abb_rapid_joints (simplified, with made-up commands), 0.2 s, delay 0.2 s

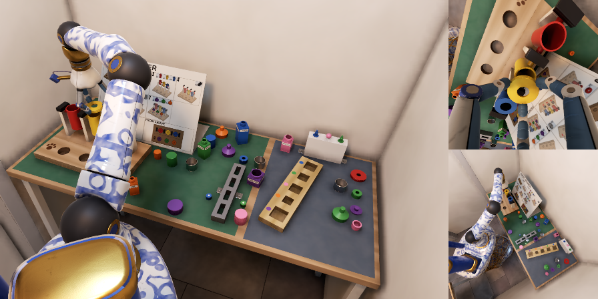R joints -142 -53 -112 74 -52 80 66, 622 -45 197, 8 -5 -100, 76 -64 9, 50, tips 0 -33 146, 29 16 146, -29 16 146. Torso joints 532. Base. Camera -407 -76 838, 69 -31 -66, -37 -93 5
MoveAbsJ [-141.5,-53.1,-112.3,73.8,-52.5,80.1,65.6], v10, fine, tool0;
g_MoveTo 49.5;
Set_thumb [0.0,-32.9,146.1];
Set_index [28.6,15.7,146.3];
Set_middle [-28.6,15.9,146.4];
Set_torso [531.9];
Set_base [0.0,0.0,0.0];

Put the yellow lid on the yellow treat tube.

MoveAbsJ [-143.6,-53.6,-113.4,73.8,-52.9,79.4,69.1], v50, fine, tool0;
g_MoveTo 34.6;
Set_thumb [0.0,-27.7,144.8];
Set_index [20.1,11.2,143.4];
Set_middle [-20.3,11.4,143.5];
